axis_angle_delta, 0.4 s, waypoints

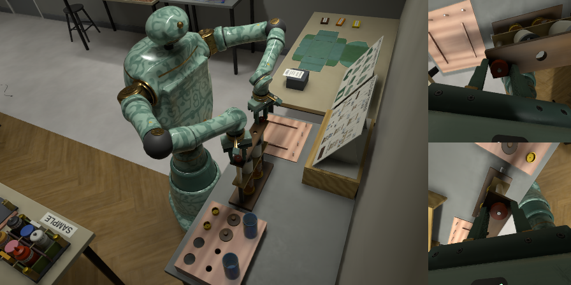R 422 -131 330, 0 0 -100, -70 -71 0, 40. L 394 118 328, 0 0 -100, -34 -94 0, 40. Base. Camera 866 -772 1234, -46 53 -72, 82 56 -11

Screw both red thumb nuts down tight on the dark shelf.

right position: 0.1 0.1 0.0; rotation: 0.00 0.00 1.00 46.4; gripper: 0.0
left position: 0.1 0.0 0.1; rotation: 0.00 0.00 1.00 46.4; gripper: 0.0
base: 0.0 0.0 0.0
